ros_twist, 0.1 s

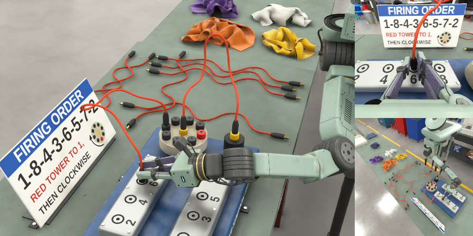R 565 635 109, 93 10 -36, 10 -99 -2, 15. Base. Camera 93 1443 911, 35 -74 -57, -90 -43 0

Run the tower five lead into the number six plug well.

twist: {linear: {x: 0.000, y: 0.000, z: 0.000}, angular: {x: 0.00, y: 0.00, z: 0.00}}
gripper: {position: 0.000}
cmd_vel: {linear: {x: 0.000, y: 0.000}, angular: {z: 0.00}}
